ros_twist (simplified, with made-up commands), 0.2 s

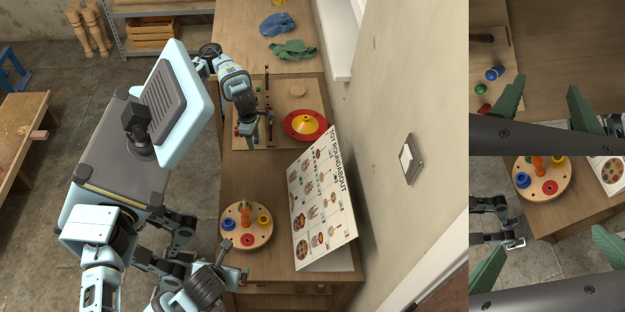R 412 -279 256, 4 54 -84, 100 -9 -1, 110. L 427 280 129, 15 -4 -99, -20 -98 1, 54. Base. Camera 550 -625 1190, -14 61 -78, 99 14 -6

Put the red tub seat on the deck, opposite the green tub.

right_twist: {linear: {x: 0.000, y: 0.000, z: 0.000}, angular: {x: 0.00, y: 0.00, z: 0.00}}
right_gripper: {position: 0.110}
left_twist: {linear: {x: -0.037, y: 0.235, z: -0.021}, angular: {x: -0.05, y: -0.13, z: -0.79}}
left_gripper: {position: 0.054}
cmd_vel: {linear: {x: 0.000, y: 0.000}, angular: {z: 0.00}}
